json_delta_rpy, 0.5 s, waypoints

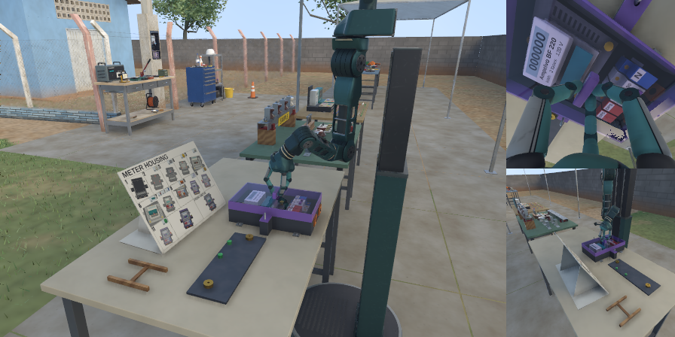R 277 213 110, 8 0 -100, -100 0 -8, 13, tips 0 -23 153, 10 6 149, -9 5 149. Base. Camera -57 1389 646, 33 -88 -34, -94 -35 0

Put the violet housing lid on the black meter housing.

{"arm": {"position": {"x": 0.1, "y": 0.1, "z": -0.1}, "grip": 0.17, "thumb": {"thumb_x": 0.0, "thumb_y": -4.3, "thumb_z": -0.9}, "index": {"index_x": 5.5, "index_y": 2.9, "index_z": 0.0}, "middle": {"middle_x": -5.5, "middle_y": 2.9, "middle_z": 0.0}}, "base": {"forward": -0.5, "left": 0.0, "turn_left": 0.0}}
